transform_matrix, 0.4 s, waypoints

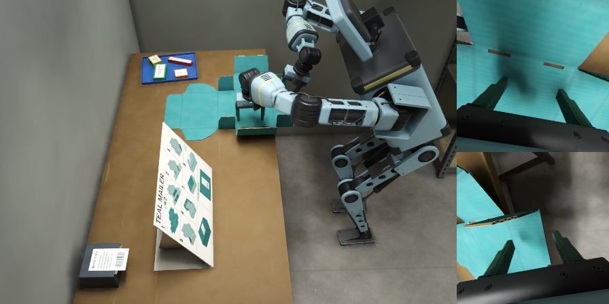R 416 -116 24, 44 -1 -90, -90 1 -44, 70. L 581 33 15, 0 -1 -100, 100 -1 0, 90. Base. Camera 658 1433 1323, 1 -68 -74, -100 2 -4
right matrix: -0.015 -0.899 0.438 0.416 -1.000 0.012 -0.009 -0.116 0.003 -0.438 -0.899 0.024; gripper: 0.070
left matrix: 0.005 1.000 0.001 0.581 1.000 -0.005 -0.011 0.033 -0.011 0.001 -1.000 0.015; gripper: 0.090
base: 0.000 0.000 0.000

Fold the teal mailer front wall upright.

right matrix: -0.005 -0.859 0.511 0.443 -1.000 0.004 -0.004 -0.115 0.002 -0.511 -0.859 0.020
left matrix: 0.012 1.000 -0.004 0.580 1.000 -0.012 -0.013 0.033 -0.013 -0.004 -1.000 0.004
